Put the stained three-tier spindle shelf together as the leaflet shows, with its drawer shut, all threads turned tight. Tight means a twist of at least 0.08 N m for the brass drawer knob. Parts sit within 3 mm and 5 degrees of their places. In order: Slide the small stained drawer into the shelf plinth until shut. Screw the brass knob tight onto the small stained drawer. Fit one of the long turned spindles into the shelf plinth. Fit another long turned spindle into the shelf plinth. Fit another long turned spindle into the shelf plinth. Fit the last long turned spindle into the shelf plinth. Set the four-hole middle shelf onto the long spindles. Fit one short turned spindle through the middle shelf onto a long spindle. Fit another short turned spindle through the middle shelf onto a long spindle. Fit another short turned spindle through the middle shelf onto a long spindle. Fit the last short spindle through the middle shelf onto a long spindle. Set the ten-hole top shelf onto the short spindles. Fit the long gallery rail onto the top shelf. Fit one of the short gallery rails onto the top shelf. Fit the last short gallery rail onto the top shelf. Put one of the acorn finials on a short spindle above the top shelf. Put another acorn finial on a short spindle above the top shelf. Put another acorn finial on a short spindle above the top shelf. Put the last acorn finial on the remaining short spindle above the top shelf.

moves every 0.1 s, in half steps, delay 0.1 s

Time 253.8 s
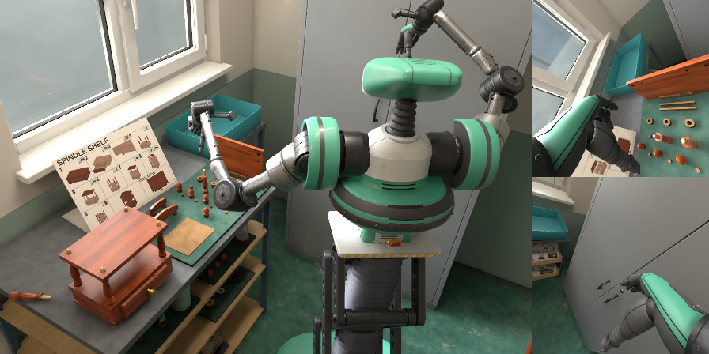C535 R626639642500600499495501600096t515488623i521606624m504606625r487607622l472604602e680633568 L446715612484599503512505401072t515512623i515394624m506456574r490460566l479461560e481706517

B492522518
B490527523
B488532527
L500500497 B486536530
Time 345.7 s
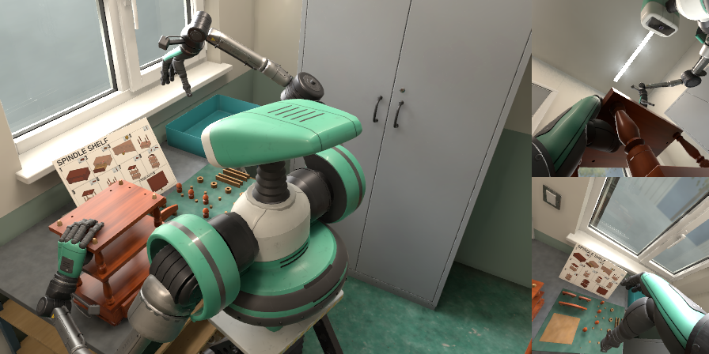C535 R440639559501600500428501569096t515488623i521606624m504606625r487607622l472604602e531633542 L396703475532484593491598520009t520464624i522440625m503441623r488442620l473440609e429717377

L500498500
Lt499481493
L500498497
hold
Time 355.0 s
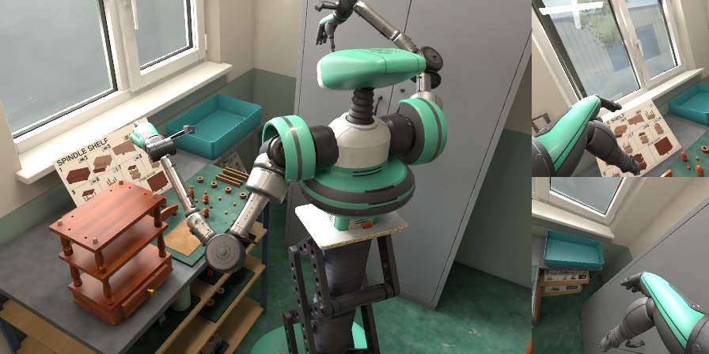C535 R567639666500600499467501594096t515488623i521606624m504606625r487607622l472604602e643633610 L422683561490578562560555441096t515512623i523399626m506394625r490460566l479461559e486703461

B511470480
B509478485
B506487491
hold
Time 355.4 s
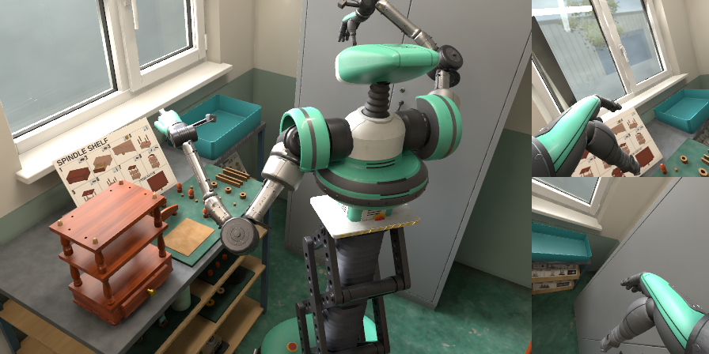C535 R584639673500600499472501596096t515488623i521606624m504606625r487607622l472604602e655633614 L434683576493578562557555438096t515512623i523399626m506394625r490460566l479461559e492703472

hold
hold
hold
hold
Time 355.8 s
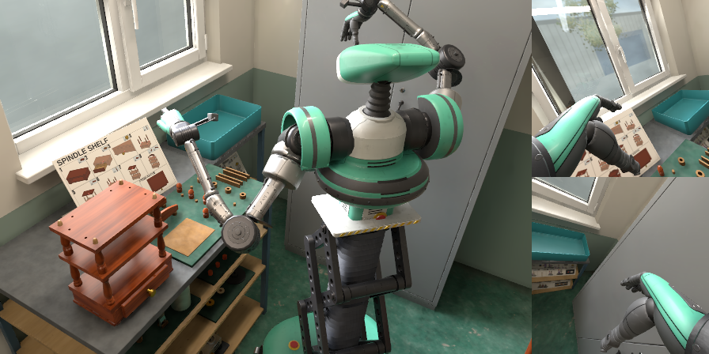C535 R584639673501600499472501596096t515488623i521606624m504606625r487607622l472604602e655633614 L433684577493578562557555438096t515512623i523399626m506394625r490460566l479461559e492703472

hold
hold
hold
hold
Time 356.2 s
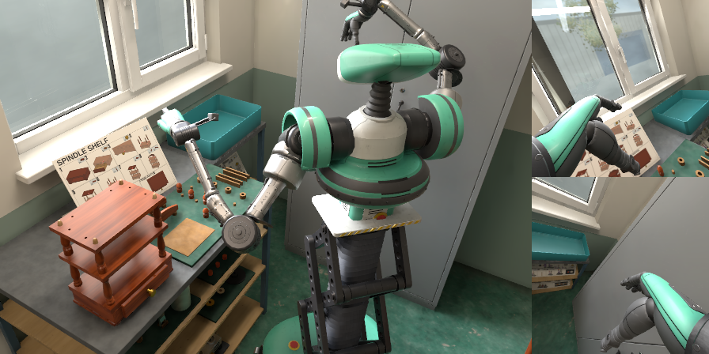C535 R584639674500600499472501596096t515488623i521606624m504606625r487607622l472604602e655633614 L434684577493578562557555438096t515512623i523399626m506394625r490460566l479461559e492703472

hold
hold
hold
hold
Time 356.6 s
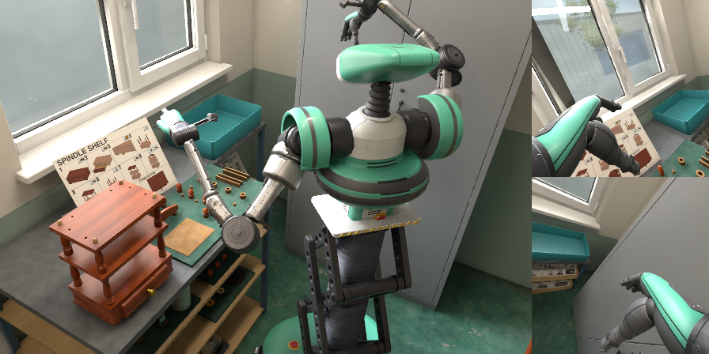C535 R584639673500600499472501596096t515488623i521606624m504606625r487607622l472604602e655633614 L434684577493578562557555438096t515512623i523398626m506394625r490460566l479461559e492703472

L498506499498498499500t500490502i500502500m500506501
L495516496496496499500t500484502i500508500m500512501
L489534494491494498500t500485501i500508499m500512500
L485550493487490497500t500489500m500511500
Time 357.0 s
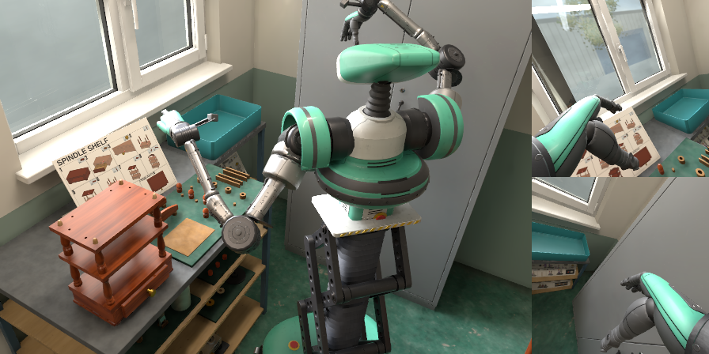C535 R584639673500600499472501596096t515488623i521606624m504606625r487607622l472604602e655633614 L433686576492579561558553438081t515500625i523406627m506403626r490460566l479461559e492703471

L480568489483484496500t500490500i500507499m500511500
L476582488480482497500t500487500i500511500m500512500
L473590486477480497500t500489500i500513500m500512500
L473592486475480496500t500490500i500512500m500512500
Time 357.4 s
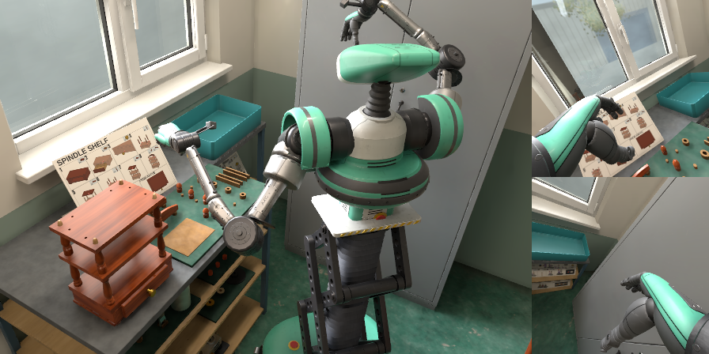C535 R584639674500600499472501596096t515488623i521606624m504606625r487607622l472604602e655633614 L429699574489585551565545438059t515488625i523414625m506415626r490460566l479461559e494703471

L473594486475480496500t500491500i500512500m500512500
L472594487475480496500t500498499i500502500m500502499e494504508
L470594486475480496500t501485496i500508498m500508497r500499498l500499498e490504512
L472594487475480496500t500497500i500504500m500503500r500499500l500499500e489508517
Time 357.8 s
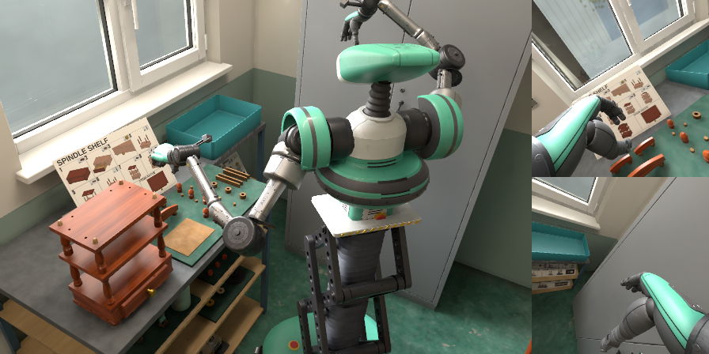C535 R584639673500600499472501596096t515488623i521606624m504606625r487607622l472604602e655633614 L423719571486593534575532442034t515477625i523428625m506429625r490460566l479461559e493704472

L474594487478480495500t501491498i500506499m500506499r500499500l500500499e491512521
L478592490480482497500t499505501i500498501m500499501r500500501l500501501
L480590489484486497500t500497500i500502500m500502500
L485588493486490499500t499505502i500499501m500498501
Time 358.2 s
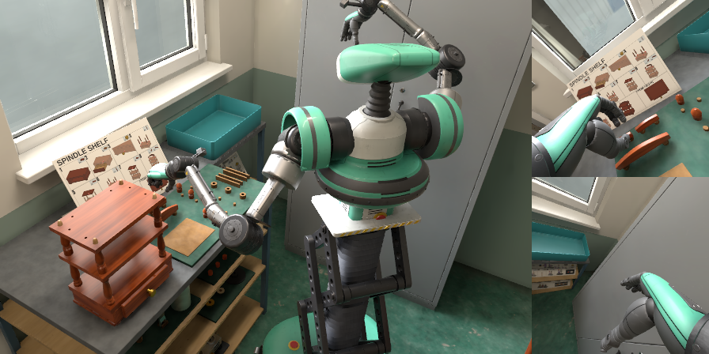C535 R584639673500600499472501596096t515488623i521606624m504606625r487607622l472604602e655633614 L418739568486598516583521448022t516470623i523432625m506433624r490460565l478461559e491706476

L489578494490492500500t500503501
L493564497494494501500
L497544497
L498528499498498499500
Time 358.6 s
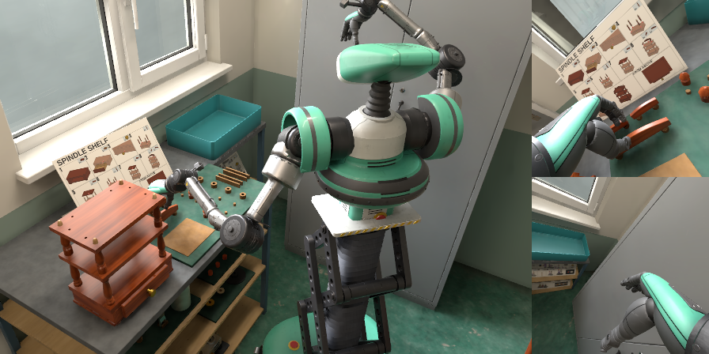C535 R584639674500600499472501596096t515488623i521606624m504606625r487607622l472604602e655633614 L415756566486599508586516452028t515474624i523432626m506431625r490460566l478461559e492711481

L500512500
L500502500500500500500
hold
hold
hold
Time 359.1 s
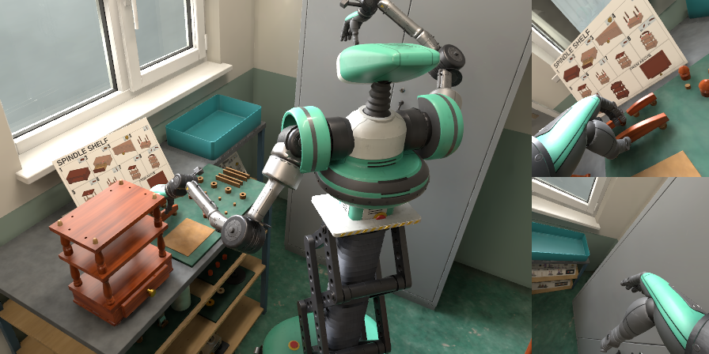C535 R584639673500600499472501596096t515488623i521606624m504606625r487607622l472604602e655633614 L415759566486599507587516452028t515474624i523432626m506431625r490460566l478461559e493711481

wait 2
L498502499
L497508497
L495522496
L497534497e499502502
L498534499e500504503
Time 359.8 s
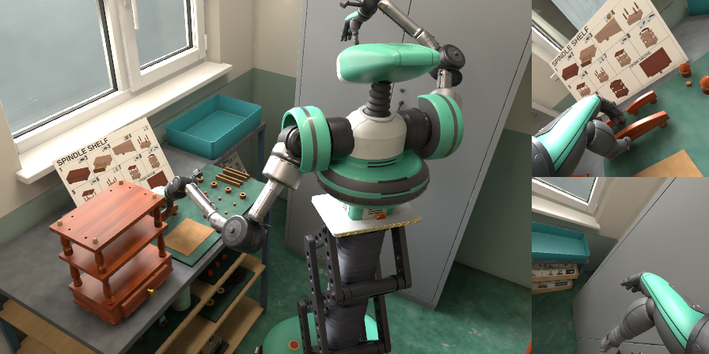C535 R584639673500600499472501596096t515488623i521606624m504606625r487607622l472604602e655633614 L414763566486599508587516452028t515474624i523432626m506431625r490460566l478461559e493712482

L500528500
L500514500
hold
hold
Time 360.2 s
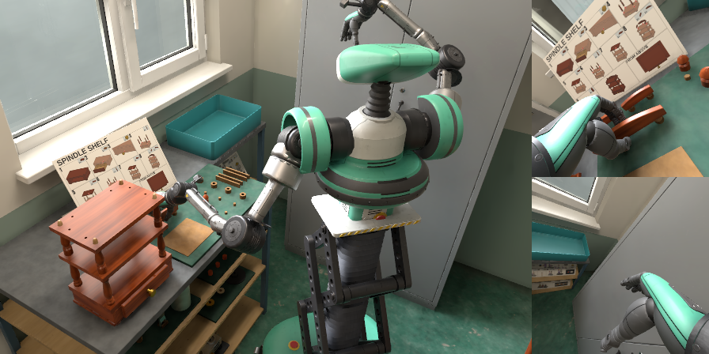C535 R584639673500600499472501596096t515488623i521606624m504606625r487607622l472604602e655633614 L414767566486599507587516452028t515474624i523432626m506431625r490460566l478461559e493712482

Lt500496500i499502500m499502500
Lt500492499i499504499m499504499
Lt501490498i500504499
Lt501490497i500504499m499504498
Lt502490497i500504499m499504498
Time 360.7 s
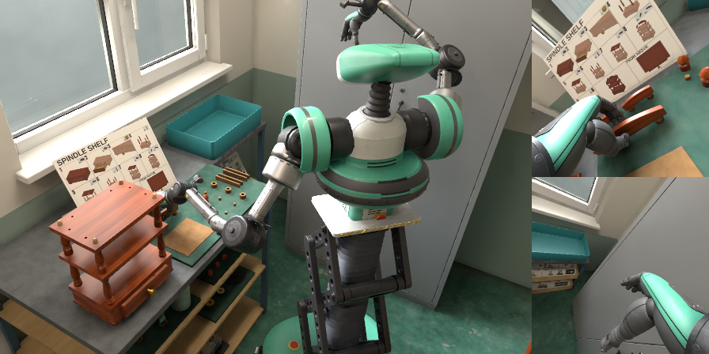C535 R584639674500600499472501596096t515488623i521606624m504606625r487607622l472604602e655633614 L414767566486599507587516452014t516464623i523436625m505436624r490460566l478461559e493712482

Lt502491497i499504499m499504499
Lt502491496i499504498m500504498
Lt501491496i499504499m500504498
Li500504499
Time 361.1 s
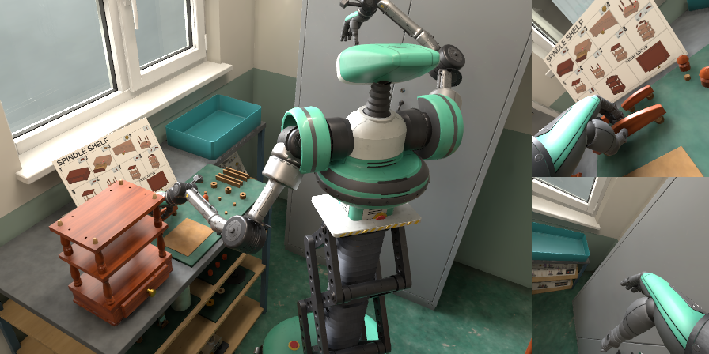C535 R584639673500600499472501596096t515488623i521606624m504606625r487607622l472604602e655633614 L414767566486599507587516452007t517459621i522438624m504438623r490460566l478461559e493712482

hold
hold
L500488500
L500472500500502500500
L497446497
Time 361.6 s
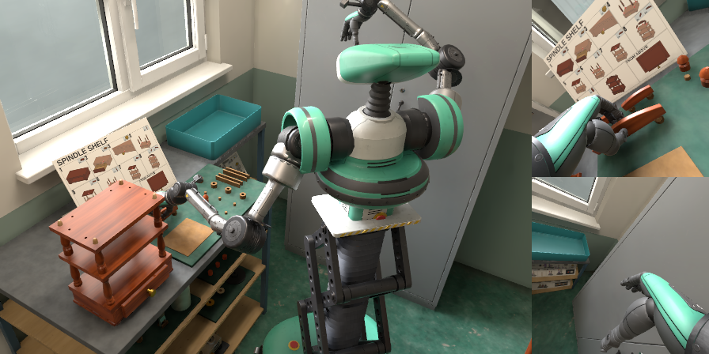C535 R584639674500600499472501596096t515488623i521606624m504606625r487607622l472604602e655633614 L414765566486599508586516452006t517459621i523438624m504438623r490460566l478461559e492712482

L494422495501502498500
L485406493
L474402487500504497500
L462400480499506494500
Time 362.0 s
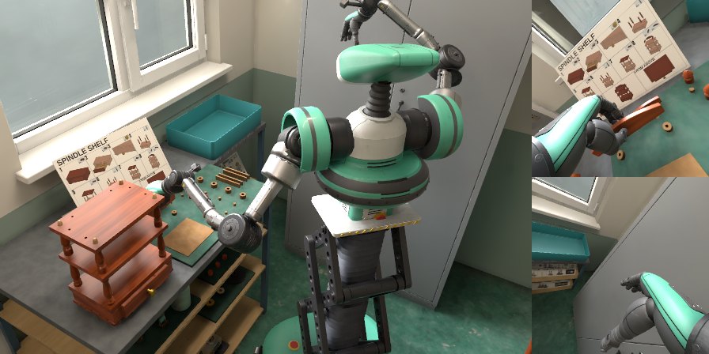C535 R584639673500600499472501596096t515488623i521606624m504606625r487607622l472604602e655633614 L413752565487599508586516451006t517459621i523438624m504438622r490460566l478461559e490708479

L455398476499506494500
L452398474499506494500
L452400474501508496500e460456501
L451402468500508497500
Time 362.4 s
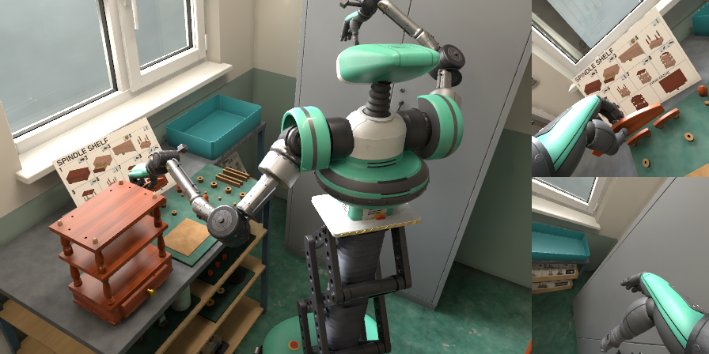C535 R584639673500600499472501596096t515488623i521606624m504606625r487607622l472604602e655633614 L403728560491599509584512447006t517459621i523438624m504438622r490460566l478461559e480698478

L452406461
L454414452498504499500
L455420444497502500500
L457428435496502502500
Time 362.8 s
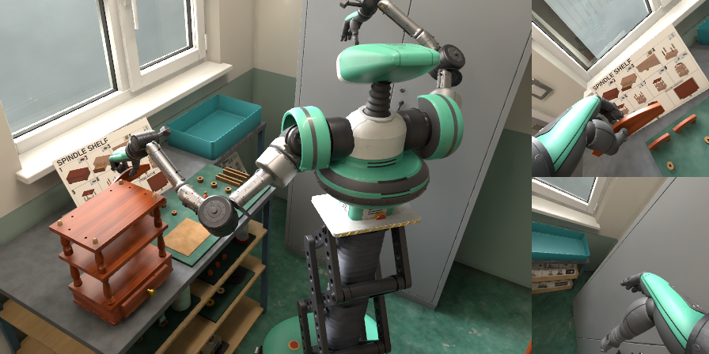C535 R584639674500600499472501596096t515488623i521606624m504606625r487607622l472604602e655633614 L394712553493599509582511444006t517459621i523438624m504438622r490460566l478461559e476693479

L459434426496500505500
L461442417497498507500
L466446411497498507500
L476448406497498507500e503488487
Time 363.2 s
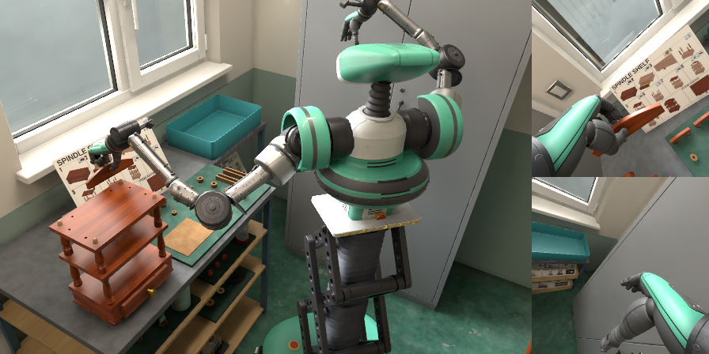C535 R584639674500600499472501596096t515488623i521606624m504606625r487607622l472604602e655633614 L384696536489599507581513443006t517459621i523438624m504438622r490460566l478461559e473689479

L484448405498498506500e504488485
L494446405501498506500e506492487
L501446409503498505500e506496489
L509452415505498504500e507496488
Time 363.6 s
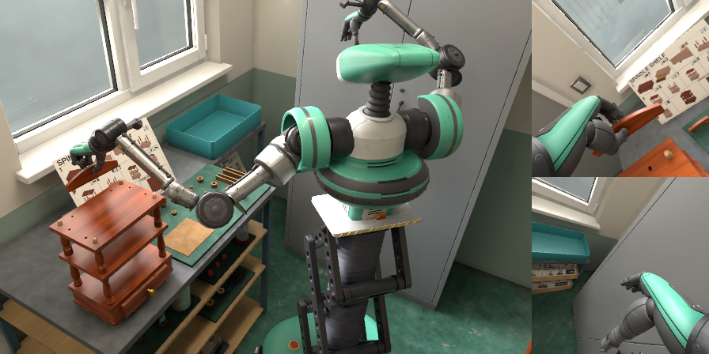C535 R584639673500600499472501596096t515488623i521606624m504606625r487607622l472604602e655633614 L381687519485599507581516444006t517459621i523438624m504438622r490460566l478461559e474687477

L515462424503498503500
L519480438504498501500
L518498453504498501500
L514520470503500500500
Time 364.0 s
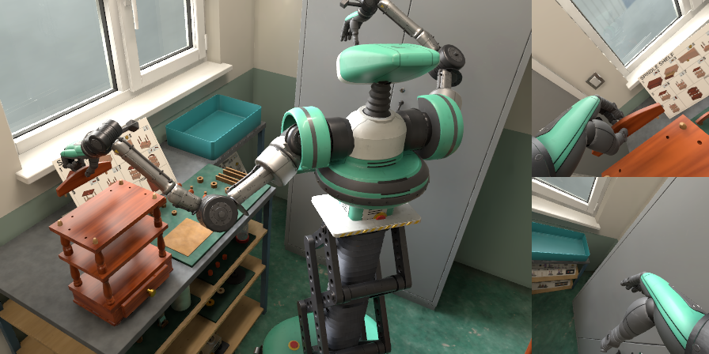C535 R584639673500600499472501596096t515488623i521606624m504606625r487607622l472604602e655633614 L384680502483598511582520446006t517459621i523438624m504438622r490460566l478461559e477688474

L509534482503500500500
L505538491501500498500
L501530498
L499514502
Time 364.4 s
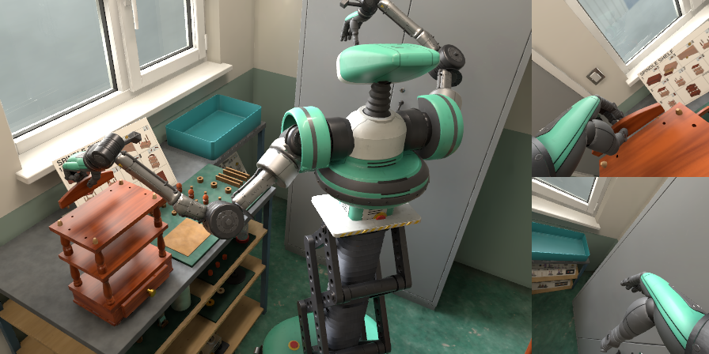C535 R584639673500600499472501596096t515488623i521606624m504606625r487607622l472604602e655633614 L386685498483598512582521446006t517459621i523438624m504438622r490460566l478461559e480692473

hold
hold
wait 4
L503502500
L503504500502500501500
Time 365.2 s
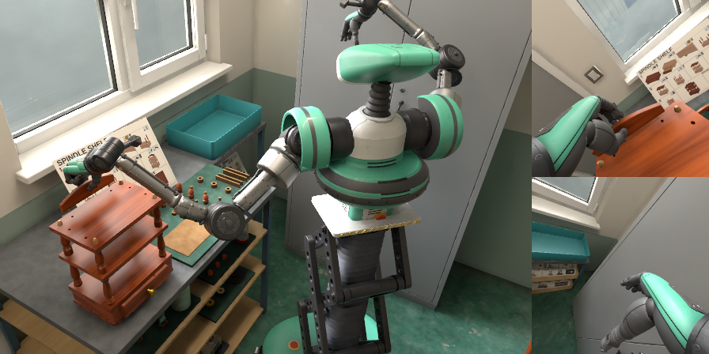C535 R584639673500600499472501596096t515488623i521606624m504606625r487607622l472604602e655633614 L386687498483598512582521446006t517459621i523438624m504438622r490460566l478461559e480692473

L506508499502498504500
L506510499502498504500
L506510499503498503500
L506510499503498503500
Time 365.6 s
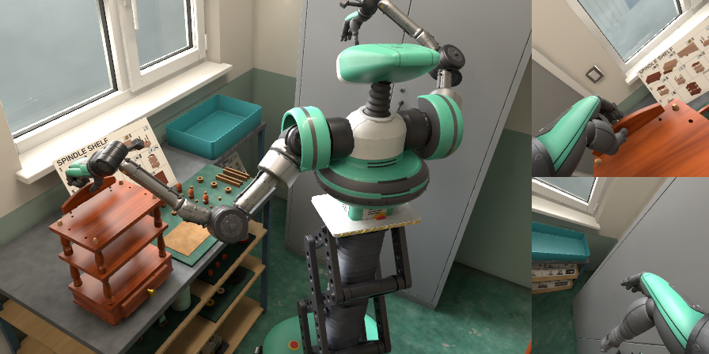C535 R584639673500600499472501596096t515488623i521606624m504606625r487607622l472604602e655633614 L386689498481597513582523447006t517459621i523438624m504438622r490460566l478461559e482695473

L504508501503498503500
L503508500
L500506500502500501500
L499506502
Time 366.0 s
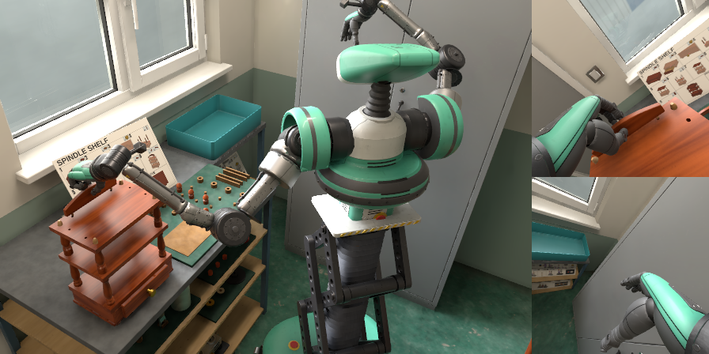C535 R584639673500600499472501596096t515488623i521606624m504606625r487607622l472604602e655633614 L387691498480597515582525449006t517459621i523438624m504438622r490460566l478461559e484697473

L499504502
L499504502
L499506502
L500506500
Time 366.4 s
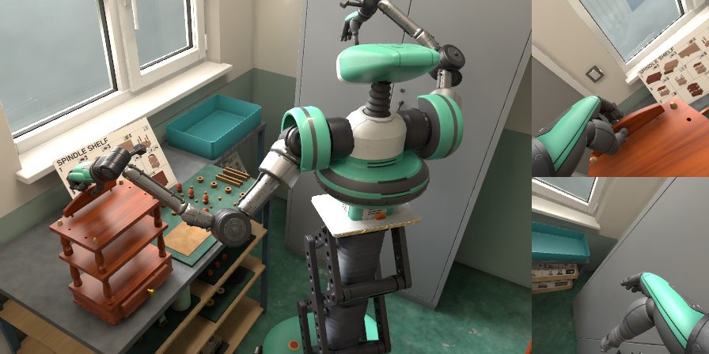C535 R584639673500600499472501596096t515488623i521606624m504606625r487607622l472604602e655633614 L387692499480597515582525449006t517459621i523438624m504438622r490460566l478461559e484698473

L501506498
L501506498
L502506501
L502506501
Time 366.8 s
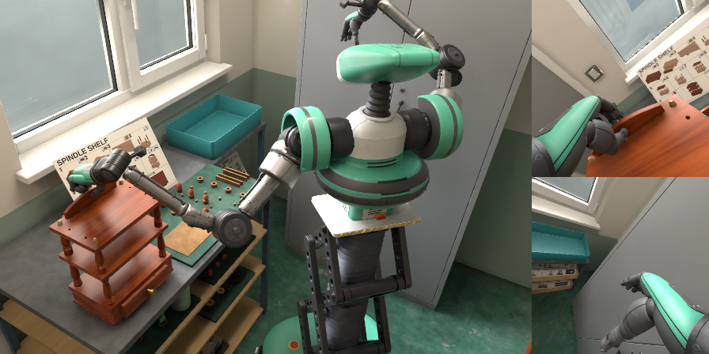C535 R584639673500600499472501596096t515488623i521606624m504606625r487607622l472604602e655633614 L387693499480597515582525449006t517459621i523438624m504438622r490460566l478461559e485698473

L500506500
L500506500
L500498500
L500498500
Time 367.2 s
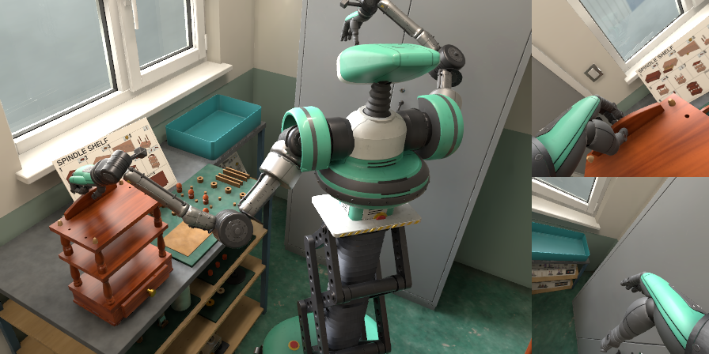C535 R584639673500600499472501596096t515488623i521606624m504606625r487607622l472604602e655633614 L387694499479597515582525449006t517458620i523438624m504438622r490460566l478461559e485699474

hold
hold
hold
hold
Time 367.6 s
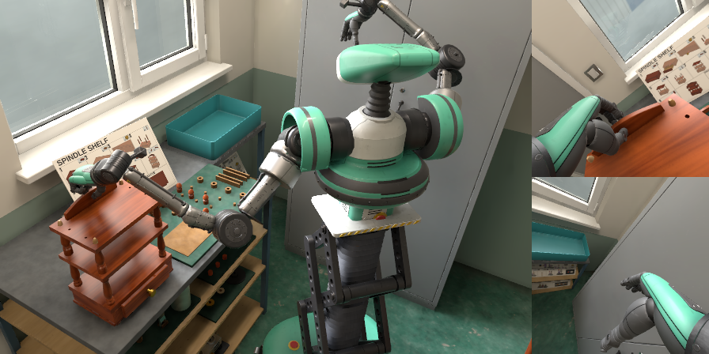C535 R584639673500600499472501596096t515488623i521606624m504606625r487607622l472604602e655633614 L387694499480597515582525449006t517459620i523438624m504438622r490460566l478461559e485699474

L500498500t501494498i500503499m500503499
Lt500498499i500501499m500501499
L500496500t500501500i500499500m500499500
L500494500t500501500i500499500m500499500
L500486500t500502500i500498500m500498500
L502478501m500498500
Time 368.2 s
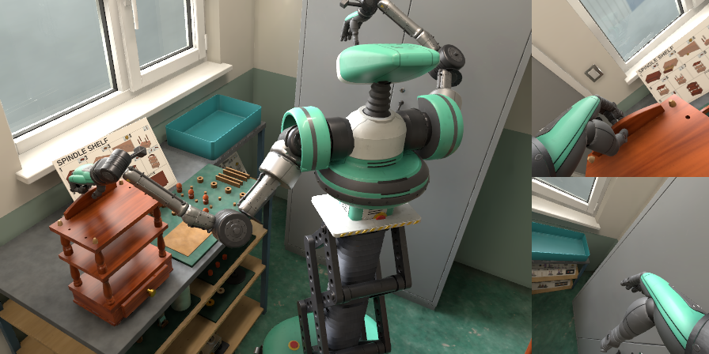C535 R584639673500600499472501596096t515488623i521606624m504606625r487607622l472604602e655633614 L387693499480597515582525449009t517461621i523436624m504437623r490460566l478461559e485698474

L502458501
L503442503499500502500t500504501
L508436512501502506500t499508503i500499501m501499502
L517446527500504510500t499509503i501498501m502499502
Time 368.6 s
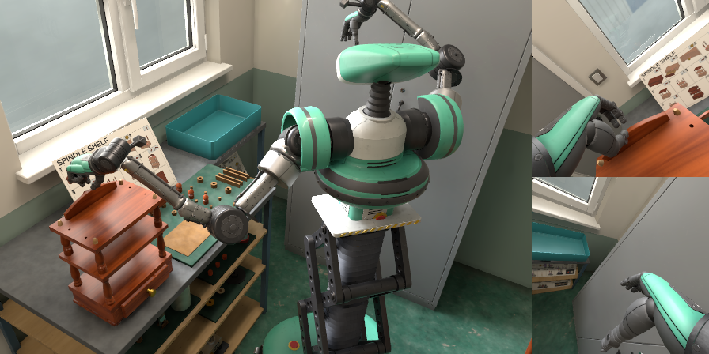C535 R584639673500600499472501596096t515488623i521606624m504606625r487607622l472604602e655633614 L387684499479597515582526449014t517464621i523435624m504435623r490460566l478461559e482695473

L529468547499504517500t499508502m502498502
L541492564500506523500
L548514577502508527500i500499500
L552526585502508527500t500502500
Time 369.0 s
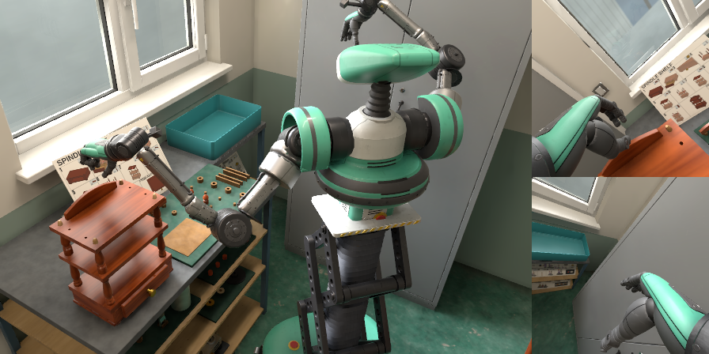C535 R584639673500600499472501596096t515488623i521606624m504606625r487607622l472604602e655633614 L393679509466593515576536446025t515472624i524433625m506433625r490460566l478461559e484698474

L549534586500504523500
L544538579499498517500
L536540573500492510500
L530542568501488506500
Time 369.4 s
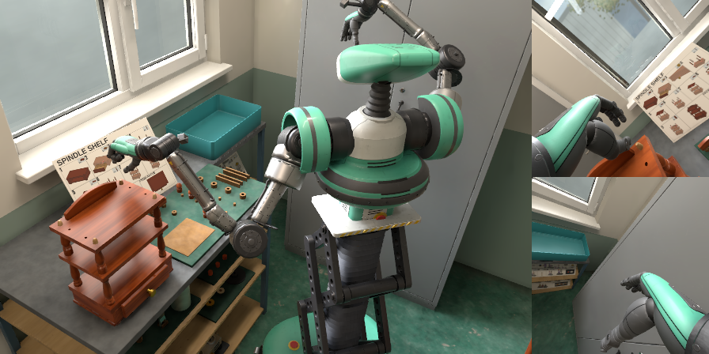C535 R584639673500600499472501596096t515488623i521606624m504606625r487607622l472604602e655633614 L403686526453587515569547445027t515474624i524432625m506433625r490460566l478461559e496710476

L522546562500484500500
L516550557499482494500
L507558549497480488500
L496564543497482485500e487506520
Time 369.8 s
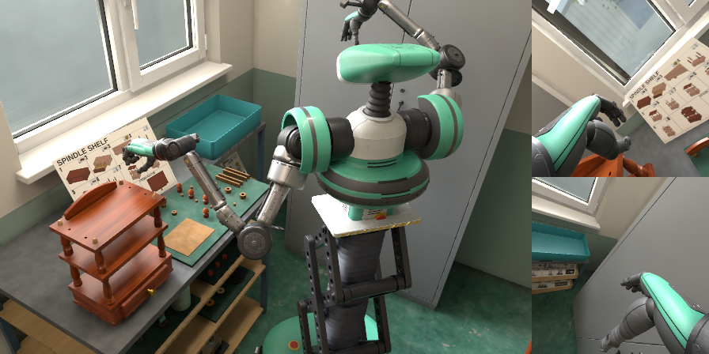C535 R584639673500600499472501596096t515488623i521606624m504606625r487607622l472604602e655633614 L407697539453588507577545455027t515474624i524432625m506433625r490460566l478461559e500716482

L486572540498486483500e484504520
L480576538499490482500e484504523
L476582537499494482500e486504524
L472586534501500483500e485504522
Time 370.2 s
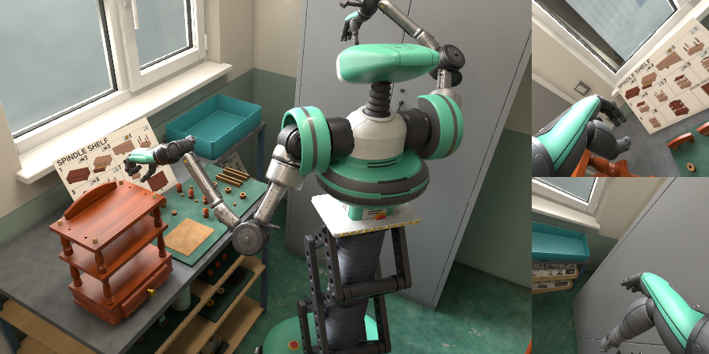C535 R584639673500600499472501596096t515488623i521606624m504606625r487607622l472604602e655633614 L405711546463593503585535460027t515474624i524432625m506433625r490460566l478461559e498717485

L468592533501504483500e484502520
L464594532503508484500
L462594531503510484500
L463596530504510485500
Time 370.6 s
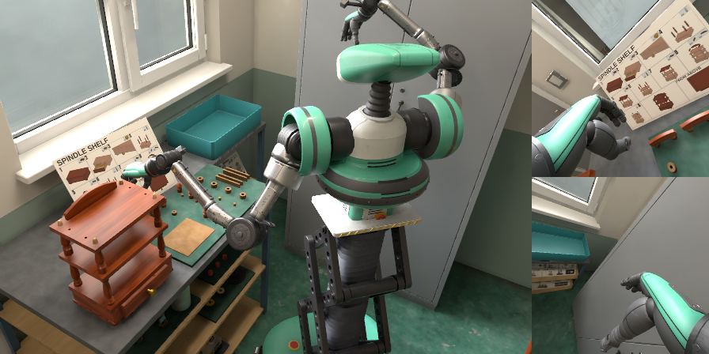C535 R584639674500600499472501596096t515488623i521606624m504606625r487607622l472604602e655633614 L398730554475597504587524458027t515474624i524432625m506433625r490460566l478461559e494717490

L470596525503510487500
L474594520502508491500
L482586513502506494500
L488574508
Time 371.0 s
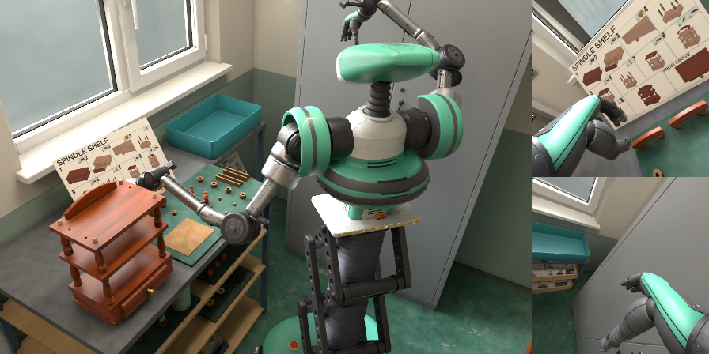C535 R584639674500600499472501596096t515488623i521606624m504606625r487607622l472604602e655633614 L393751559484599506587517453027t515474624i524432625m506433625r490460566l478461559e490717495

L493552505501502498500
L497532500
L500512500
L500504500
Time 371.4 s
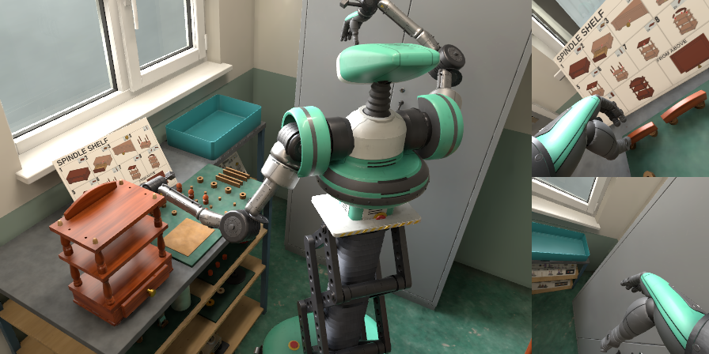C535 R584639674500600499472501596096t515488623i521606624m504606625r487607622l472604602e655633614 L392761560486599507586516452027t515474624i524432625m506433625r490460566l478461559e490717498

hold
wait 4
L506506499
L510514500500498497500
L509528502
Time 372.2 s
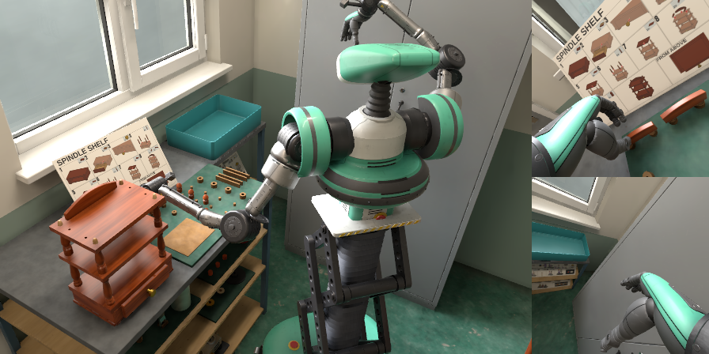C535 R584639674500600499472501596096t515488623i521606624m504606625r487607622l472604602e655633614 L392761560486599507586516452027t515474624i524432625m506433625r490460566l478461559e490718498

L504538501
L503538500
L501528498
L500514500
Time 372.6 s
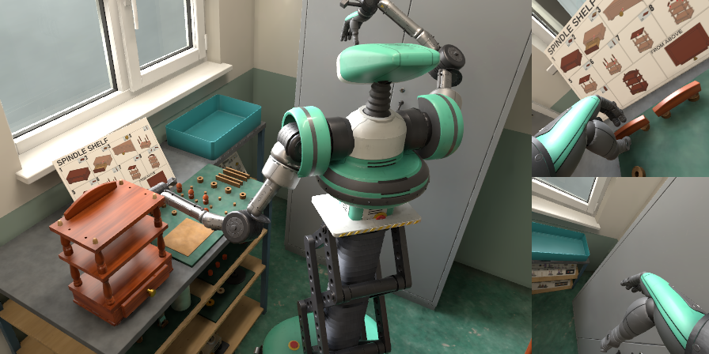C535 R584639674500600499472501596096t515488623i521606624m504606625r487607622l472604602e655633614 L393768560487599507587515452027t515474624i524432625m506433625r490460566l478461559e491719499

hold
L502500501
hold
hold
hold
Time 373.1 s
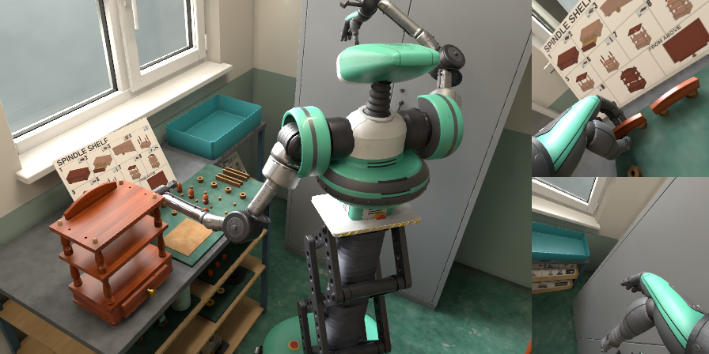C535 R584639674500600499472501596096t515488623i521606624m504606625r487607622l472604602e655633614 L393770560487599507587515452027t515474624i524432625m506433625r490460566l478461559e492719500

Lt499498501i499502500m499502500
Lt500491498i499504499m499504498
Lt501490498i499504499
Lt501490497i500504499m499504498
Lt502491497i500504499m499504498
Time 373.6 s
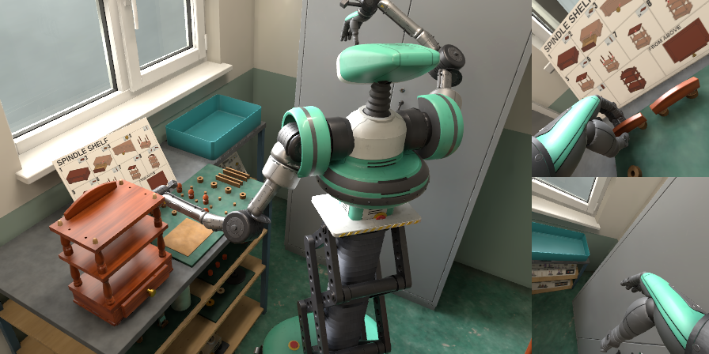C535 R584639674500600499472501596096t515488623i521606624m504606625r487607622l472604602e655633614 L393770560487599507587515452014t516466622i522436624m505436623r490460566l478461559e492719500

Lt502491497i500504499m499504498
Lt502491496i499504498m500504498
Lt501491496
Li499504499m500504498
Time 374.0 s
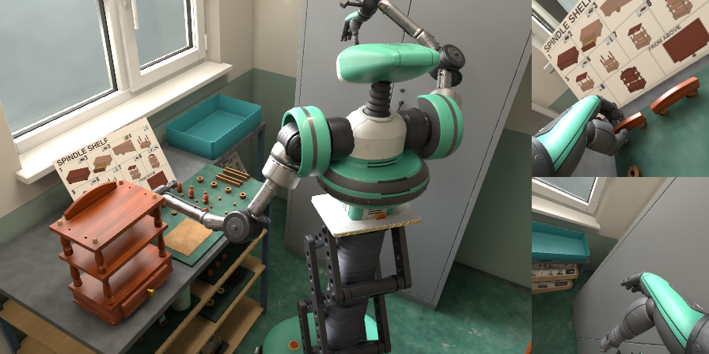C535 R584639674500600499472501596096t515488623i521606624m504606625r487607622l472604602e655633614 L393770560487599507587515452006t517460620i522439623m504439622r490460566l478461559e492719500

hold
hold
L498488499
L498472499
L498446499502498501500
